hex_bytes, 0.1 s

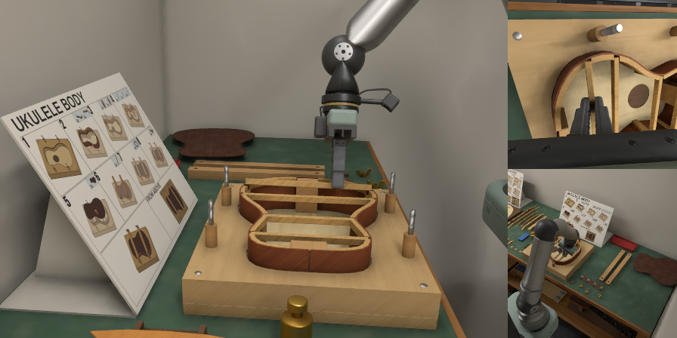R 152 300 865, -4 94 -34, -7 -34 -94, 7. Base. Camera 398, 0 31 95, 100 -1 0

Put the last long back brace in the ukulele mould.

7FA7F980882B80780CFFF800800800
